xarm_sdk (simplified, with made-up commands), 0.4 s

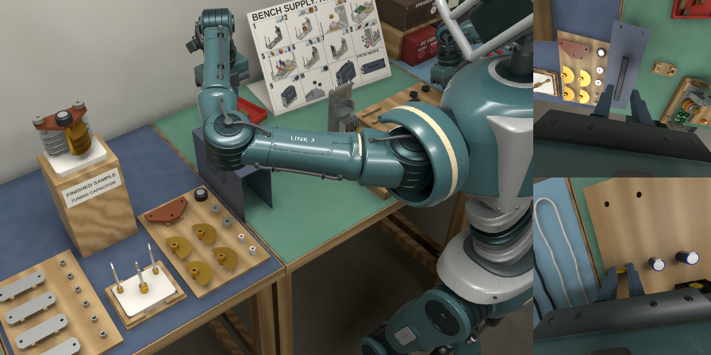R 411 -355 17, -26 0 -96, 0 100 0, 18. L 502 330 242, 0 0 -100, 0 -100 0, 30. Base. Camera -459 839 1001, 63 -40 -67, -57 -82 -4
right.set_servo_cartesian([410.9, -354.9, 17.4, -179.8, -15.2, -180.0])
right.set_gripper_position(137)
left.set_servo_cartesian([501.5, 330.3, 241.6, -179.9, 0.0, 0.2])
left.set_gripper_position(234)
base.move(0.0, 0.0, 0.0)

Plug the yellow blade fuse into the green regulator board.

right.set_servo_cartesian([410.8, -354.7, 25.5, -179.8, -15.1, -180.0])
right.set_gripper_position(3)
